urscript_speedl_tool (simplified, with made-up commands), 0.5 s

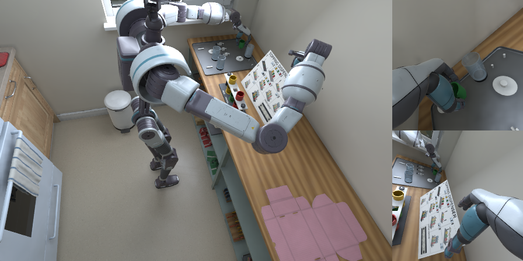R 576 782 928, 1 100 0, 34 0 94, 119, tips 21 -14 152, 30 130 154, 6 130 155. L 456 1099 1634, 0 100 1, -100 1 -7, 42, tips 22 -26 153, 30 -88 155, 6 -89 155. Base. Camera 2012, 6 83 56, 100 -7 0

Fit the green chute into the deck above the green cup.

right: speedl(in_tool([0.000, 0.000, 0.000, 0.00, 0.00, 0.00]), a=5)
right: rq_move(0)
right: set_thumb([0.000, 0.000, 0.000])
right: set_index([0.000, 0.000, 0.000])
right: set_middle([0.000, 0.000, 0.000])
left: speedl(in_tool([0.117, 0.032, -0.187, 0.00, 0.01, 0.05]), a=5)
left: rq_move(197)
left: set_thumb([0.000, 0.001, 0.002])
left: set_index([0.000, 0.002, 0.000])
left: set_middle([0.000, 0.000, 0.000])
set_base([0.000, 0.000, 0.000])
